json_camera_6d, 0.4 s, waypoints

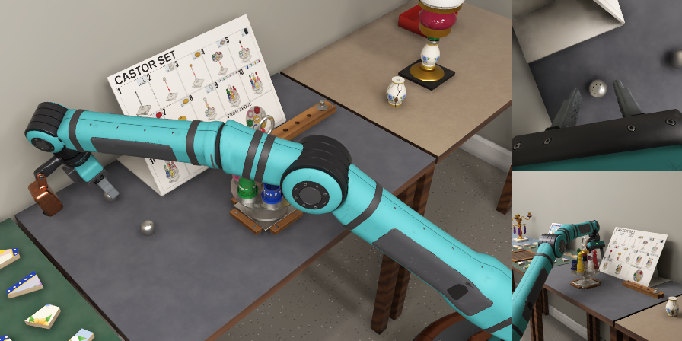R -345 35 1432, 32 55 77, 59 52 -62, 51. Camera 1009, -2 -75 -66
{"arm": {"position": [-0.345, 0.035, 1.432], "rotation": [0.744, -0.651, 0.152, 0.586, 0.525, -0.618], "gripper": 0.051}}

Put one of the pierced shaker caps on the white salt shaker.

{"arm": {"position": [-0.345, 0.055, 1.449], "rotation": [0.743, -0.651, 0.153, 0.586, 0.524, -0.618], "gripper": 0.051}}
